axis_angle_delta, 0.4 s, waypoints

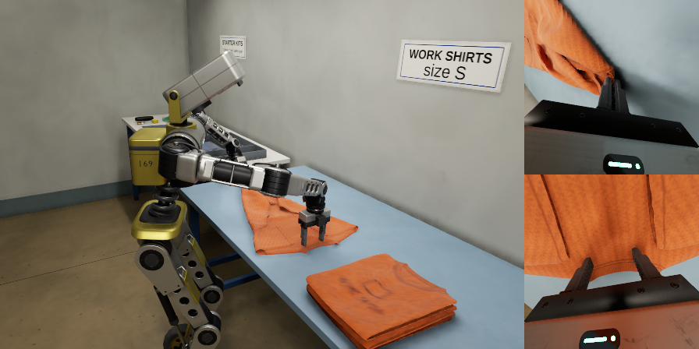R 511 -64 14, 0 0 -100, 89 46 0, 70. L 258 497 25, 28 -55 -79, -36 70 -61, 3. Base. Camera 242 -1301 724, 6 94 -34, 100 -5 2

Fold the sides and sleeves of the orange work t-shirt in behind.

right position: 0.0 0.0 -0.4; rotation: 0.19 -0.94 -0.28 0.1; gripper: 7.0
left position: 0.0 0.0 0.0; rotation: -0.57 -0.80 0.15 0.1; gripper: 0.1
base: 0.0 0.0 0.0
